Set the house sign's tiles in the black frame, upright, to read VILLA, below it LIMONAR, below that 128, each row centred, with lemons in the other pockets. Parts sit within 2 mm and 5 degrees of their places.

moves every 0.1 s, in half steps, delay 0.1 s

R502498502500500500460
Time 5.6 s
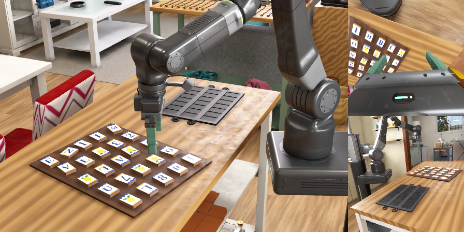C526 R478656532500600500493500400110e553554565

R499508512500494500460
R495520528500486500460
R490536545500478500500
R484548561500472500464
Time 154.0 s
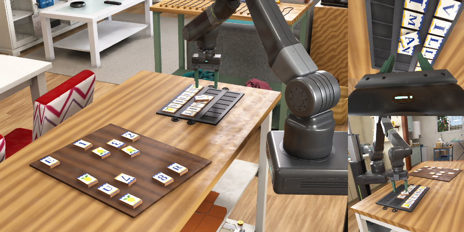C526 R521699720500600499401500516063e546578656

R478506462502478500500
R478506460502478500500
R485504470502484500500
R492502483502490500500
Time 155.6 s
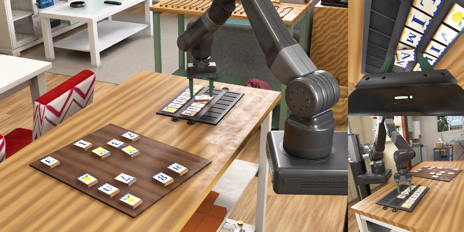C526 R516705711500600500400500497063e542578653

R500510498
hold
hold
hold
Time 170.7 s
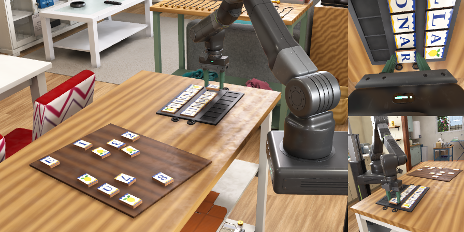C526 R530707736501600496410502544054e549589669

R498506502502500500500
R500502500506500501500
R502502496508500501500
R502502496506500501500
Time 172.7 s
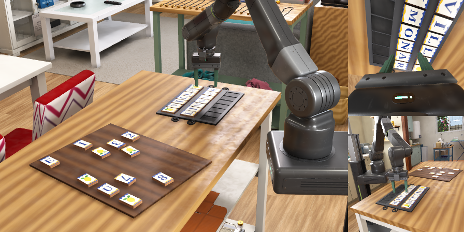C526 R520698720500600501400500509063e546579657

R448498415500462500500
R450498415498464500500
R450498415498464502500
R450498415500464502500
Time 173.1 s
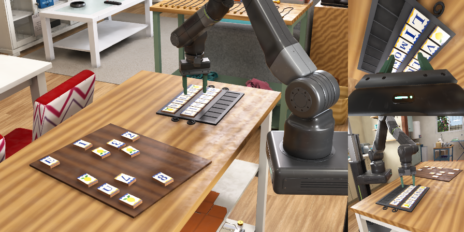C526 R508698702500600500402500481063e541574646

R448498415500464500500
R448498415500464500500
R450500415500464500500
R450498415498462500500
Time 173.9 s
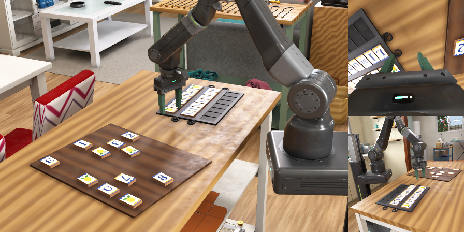C526 R485698665500600500428500431063e530569625

R448498415500464500500
R450498415498464500500
R450498417498464502500
R450498417500462502500
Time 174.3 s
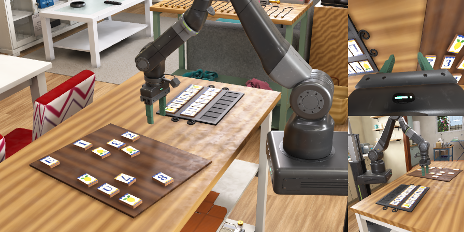C526 R473698646500600500450500414063e525569614

R450498415500462500500
R450498415500464500500
R450500417498464500500
R450500417498464500500
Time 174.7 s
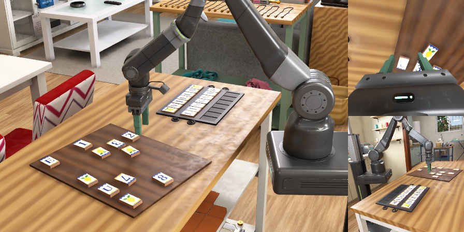C526 R461697628500600500476500403063e520571603

R448498417500464502500
R450498415500464502500
R450498415500464500500
R448498417500464500500
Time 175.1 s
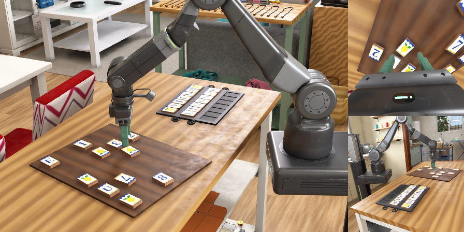C526 R450698609500600500504500400063e516575593

R448500417498462500500
R450500417498462502500
R452500419500464502500
R453500421500464500500
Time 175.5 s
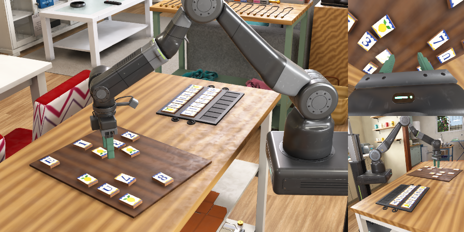C526 R438698591500600500532500405063e510580584

R455506425498464500500
R462514438498464502500
R469518449500464502500
R478518462500466500500
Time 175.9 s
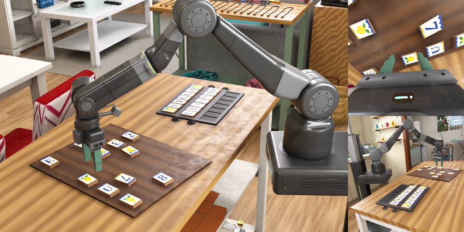C526 R428700575500600500557500418063e505588575

R484518474500472500500
R493514487500482502500
R497508494500488502500
hold
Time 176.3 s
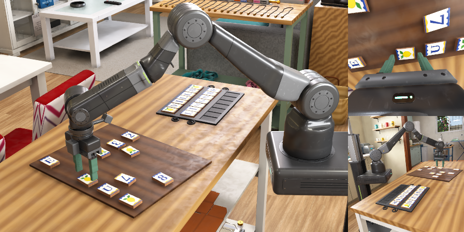C526 R425704570500600500571500430063e502593571

hold
hold
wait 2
R504498504
hold
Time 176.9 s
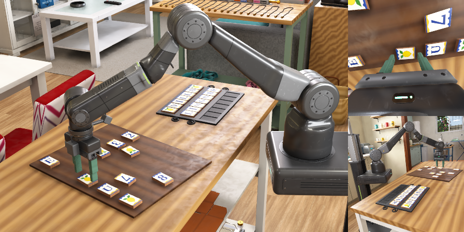C526 R425704570500600500572500431063e502594571

hold
hold
R502510502
R502520504
R502522502
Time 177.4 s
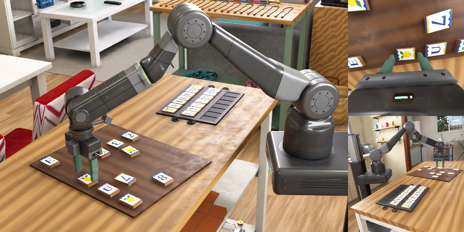C526 R425705571500600500572500431063e502594571

R502514500
hold
hold
hold
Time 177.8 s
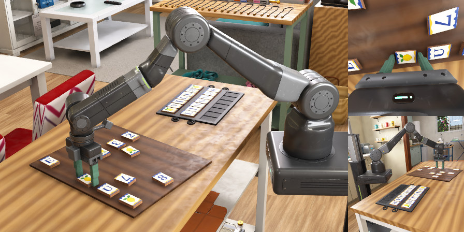C526 R425709571500600500572500431063e501596571

R502498502500500500478
hold
hold
hold
hold
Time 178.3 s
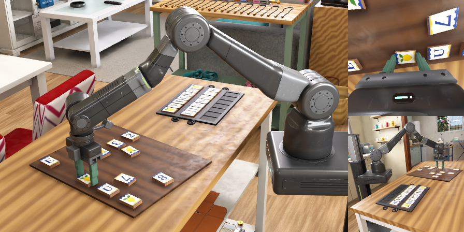C526 R425709571500600500572500431054e501596571

hold
R502492500
R502478500
R507466507498498500500
R518462520498496500500
R533464535500494500500
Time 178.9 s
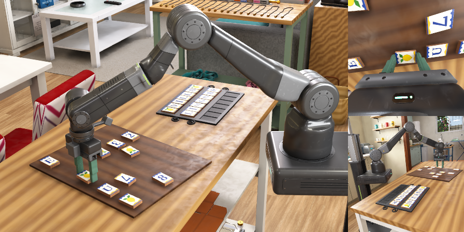C526 R425705571500600500573500431054e502593572

R548470549500494500500
R560478562500494500500
R569486573
R573490577500494500500
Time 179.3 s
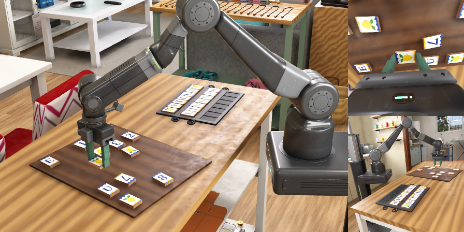C526 R435699581500600499576500435054e509583578

R573494579500494498500
R573498579502494498500
R573500577502494500500
R575498578500494500500
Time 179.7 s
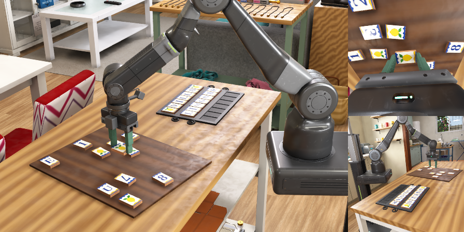C526 R451698599500600500578500438054e516574587

R575498578500494500500
R573498577
R573498577502496498500
R575498578500494498500
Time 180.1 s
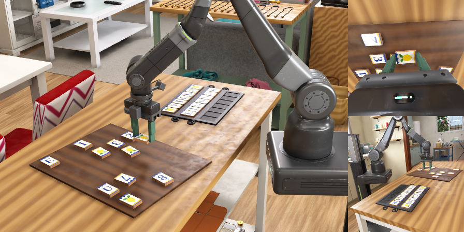C526 R467698616500600499581500441054e523568596

R575498578500494500500
R573498577502494500500
R573498577502494500500
R573500577500494500500
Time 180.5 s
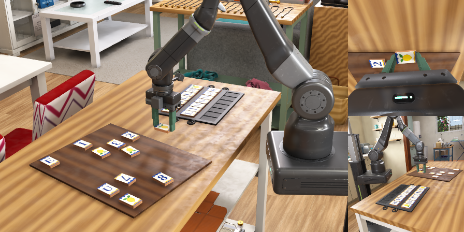C526 R483697633500600500583500445054e530564605

R573500577500494500500
R575498576
R575498576502496498500
R571500575502494500500
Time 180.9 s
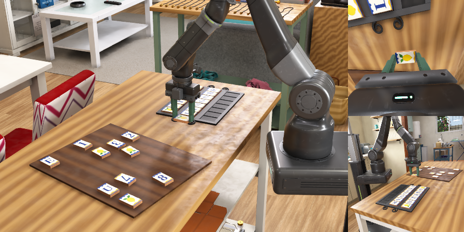C526 R499698650500600499585500448054e537562616

R568504571500494500500
R560512562498494498500
R551520551498494498500
R540524540498494500500
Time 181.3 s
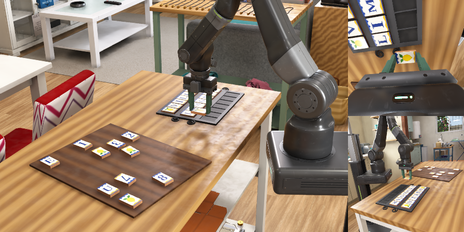C526 R514699666500600498588499452054e542562626

R530524527498496500500
R519520516498496500500
R509514507498498500500
R504508502498500500500
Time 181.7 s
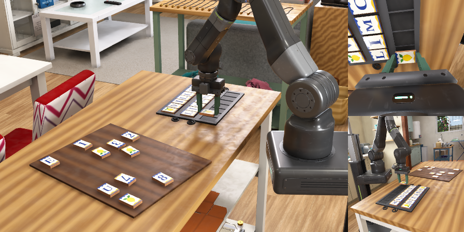C526 R521704673500600496589498455054e542565634

hold
hold
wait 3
R501498494
hold
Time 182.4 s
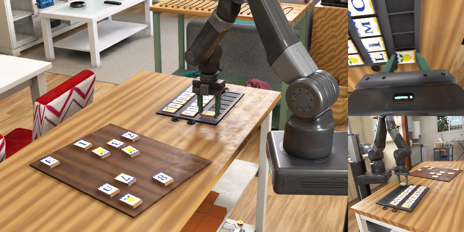C526 R521706673501600495589497455054e542566635

hold
hold
R502510500
R502520500
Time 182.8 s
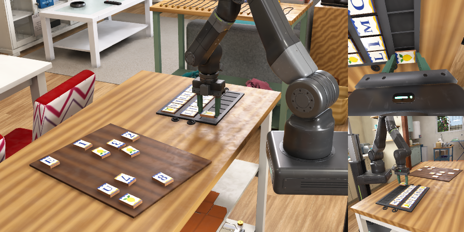C526 R521706673501600495590497455054e542566635

R502518502502500500500
R500508504504500500500
R500504500506500501500
R502504496508500501500
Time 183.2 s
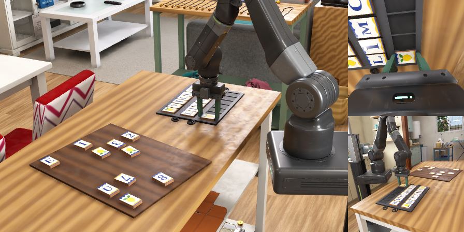C526 R521709674501600497590498456054e540568637

R502502496506500501500
hold
hold
R500498498500500500500
hold
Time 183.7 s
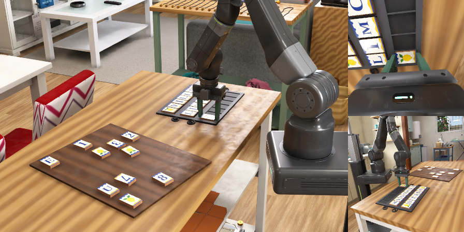C526 R521710673500600501589500455054e539568636

hold
hold
R502498498500500500510
R502498498500500500509
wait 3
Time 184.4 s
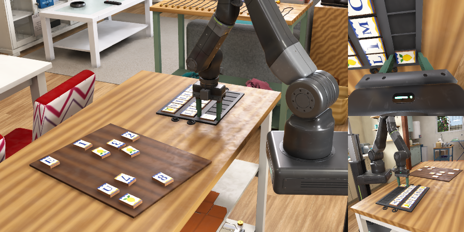C526 R521709673500600500590500455063e539568636

R502488498
R502474496
R495462485
R487458471500502500500
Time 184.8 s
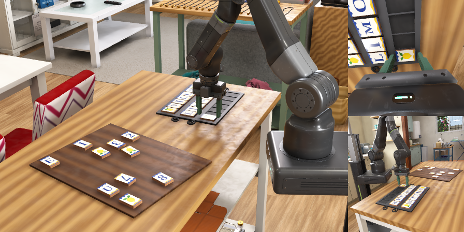C526 R521706673500600501589500455063e541566634

R477464450500504500500
R471472431500504500500
R462480414500504500500
R457486403498504500500
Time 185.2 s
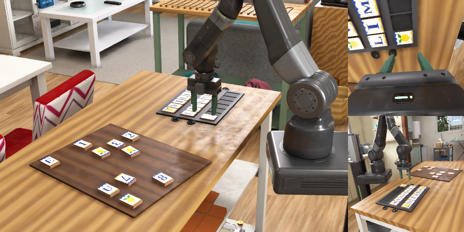C526 R515699661500600501588500453063e543561624

R455492399498504500500
R455496401
R455500399500504502500
R453500399498504502500
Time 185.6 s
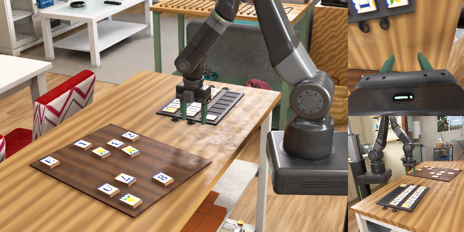C526 R505697639501600501587500451063e541559611

R453500399498504500500
R453500401498504500500
R453500401498504502500
R455498401500504502500
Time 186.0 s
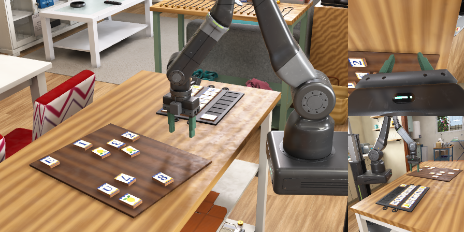C526 R494697617500600500585500448063e537559598

R455498401500504500500
R453500401498504500500
R453500401
R455500401498504500500
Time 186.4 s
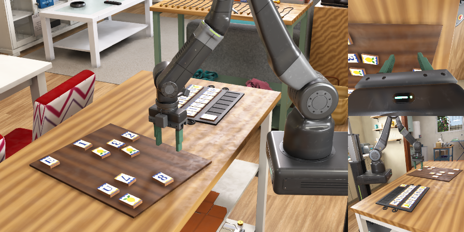C526 R484697595500600500584500445063e534561586

R455500401
R455498401500504502500
R455498401500504502500
R455500403498504500500
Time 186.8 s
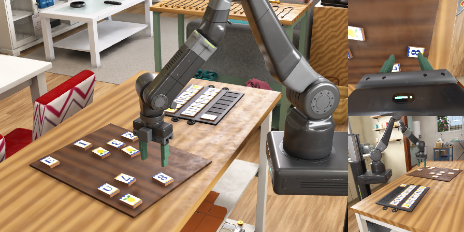C526 R474697573500600501582500443063e530564575

R457502407498504500500
R460504412
R465510422498504502500
R472516437
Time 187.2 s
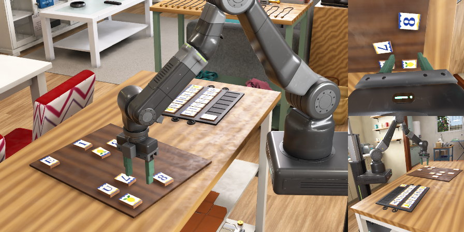C526 R464698553500600500581500441063e526570564

R478520454500504500500
R485520468
R492514481
R497508492498502502500
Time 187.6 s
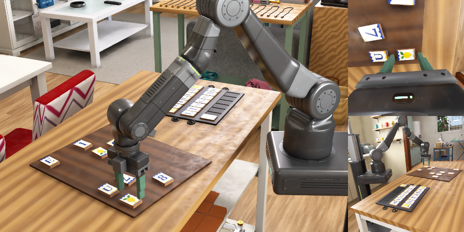C526 R459703543501600501579500439063e522577557

R500504498
hold
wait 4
R502498504
hold
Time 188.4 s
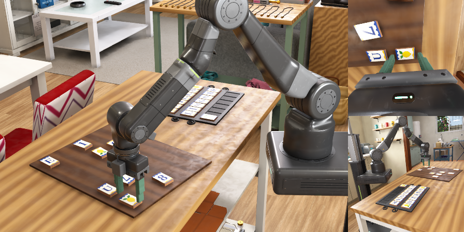C526 R459704543500600500579500438063e521578556

R502498504
hold
hold
R502508500
R502520500
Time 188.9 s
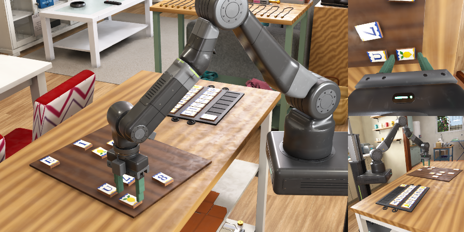C526 R459704543500600500579500438063e521578556

R502520502
R502514502
hold
hold
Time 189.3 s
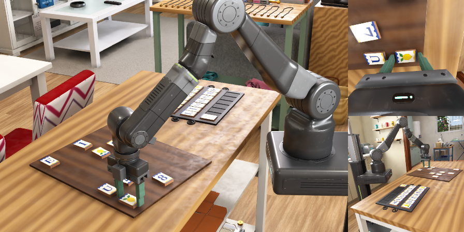C526 R459708543500600500579500438063e519580555

hold
R502498502500498500478
hold
R502498500500500500500
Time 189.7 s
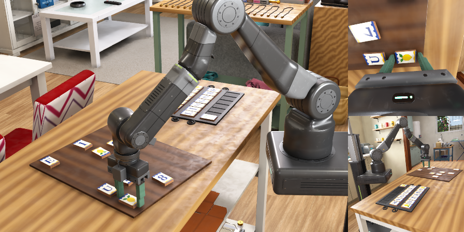C526 R459708543500600500579500439063e519580555

hold
hold
hold
R502492502
R502478502
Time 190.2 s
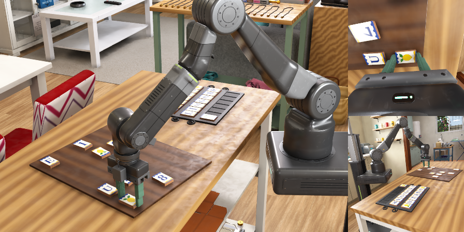C526 R459708543500600500579500439054e519580555

R505466511
R512462523500498500500
R522464544500496500500
R530470563500496500500
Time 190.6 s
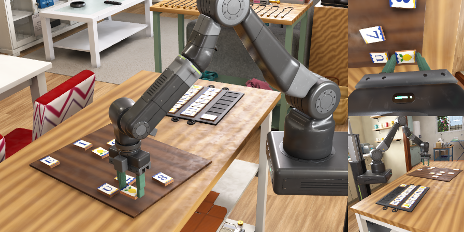C526 R461702546500600500580500440054e522576558

R538478580
R544486591500496500500
R547492597
R549496599500496500500
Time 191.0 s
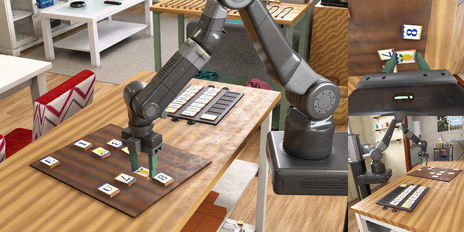C526 R469698564500600499581500442054e527568567

R549498599
R549498597502496500500
R547498597
R547498597502496500500
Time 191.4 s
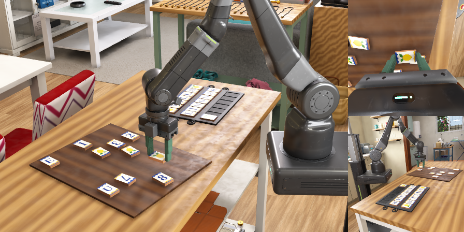C526 R479697586500600499583500444054e531563579

R549498599
R549498597500498500500
R547500597500496500500
R547498597
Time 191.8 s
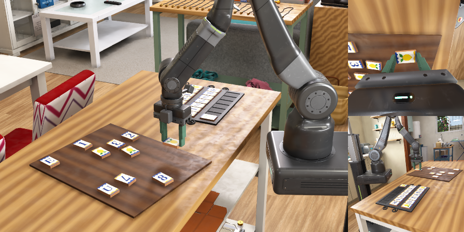C526 R490697607500600499584500446054e535560590

R549498597502496498500
R547498597
R547500597502496500500
R547498597502496500500
